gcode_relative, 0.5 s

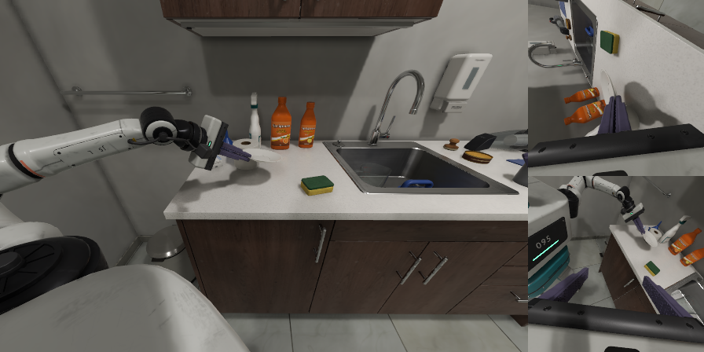R 374 -37 268, -5 76 -65, 95 24 21, 128. L 455 472 121, 84 -1 -54, -54 1 -84, 2. Camera 133 64 359, 60 61 -52, 71 -70 0

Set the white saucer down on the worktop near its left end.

T2 G91 G1 X-87.6 Y62.8 Z-40.8 A-0.2 B-1.1 C-0.5 S0.2
